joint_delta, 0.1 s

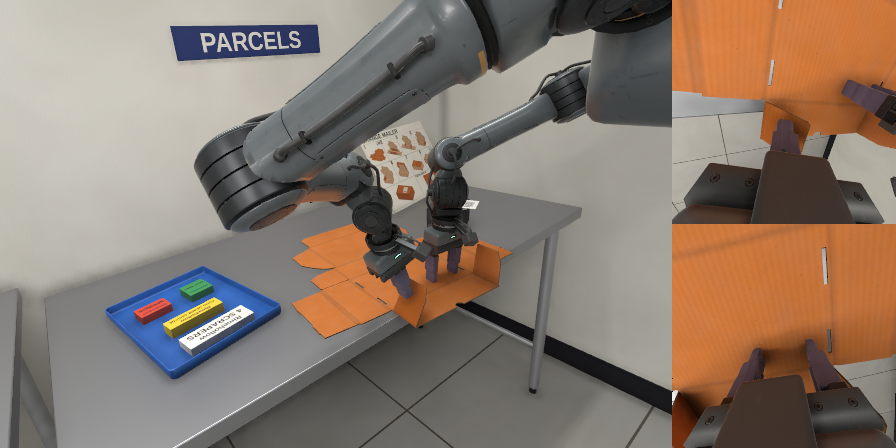R joints 61 13 -97 75 -67 -28 149, 450 -37 16, 8 0 -100, -1 -100 0, 60. L joints 48 44 -79 101 -60 -19 133, 391 131 57, 0 -33 -94, 0 -94 33, 0. Torso joints 524. Base. Camera -153 585 490, 81 -46 -36, -52 -85 -9

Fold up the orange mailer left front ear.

R495500495497510495497501 L510434478464463440542500 B500500500
